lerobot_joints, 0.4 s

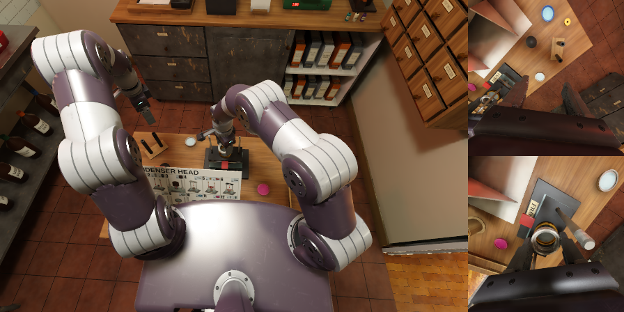R joints -34 43 39 64 0 34 87, 433 66 176, 0 0 -100, 79 61 0, 55. L joints 22 32 22 80 0 46 -75, 482 359 312, 0 0 -100, 79 61 0, 67. Torso joints 838. Base. Head 3 63. Camera 6 5 934, 45 2 -89, 5 -100 0
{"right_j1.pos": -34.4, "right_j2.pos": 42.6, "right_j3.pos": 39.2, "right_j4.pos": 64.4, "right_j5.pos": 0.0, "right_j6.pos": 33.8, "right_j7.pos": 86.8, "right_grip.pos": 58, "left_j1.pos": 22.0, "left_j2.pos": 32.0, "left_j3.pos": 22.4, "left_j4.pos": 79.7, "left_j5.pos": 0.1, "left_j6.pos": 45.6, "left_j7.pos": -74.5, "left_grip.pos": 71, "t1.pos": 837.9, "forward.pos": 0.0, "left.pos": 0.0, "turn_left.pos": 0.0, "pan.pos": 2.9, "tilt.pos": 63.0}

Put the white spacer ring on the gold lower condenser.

{"right_j1.pos": -34.1, "right_j2.pos": 45.4, "right_j3.pos": 39.4, "right_j4.pos": 62.9, "right_j5.pos": 0.0, "right_j6.pos": 32.3, "right_j7.pos": 86.5, "right_grip.pos": 48, "left_j1.pos": 22.0, "left_j2.pos": 32.0, "left_j3.pos": 22.4, "left_j4.pos": 79.8, "left_j5.pos": 0.1, "left_j6.pos": 45.6, "left_j7.pos": -74.5, "left_grip.pos": 71, "t1.pos": 837.9, "forward.pos": -0.1, "left.pos": 0.1, "turn_left.pos": 0.0, "pan.pos": 2.9, "tilt.pos": 62.9}
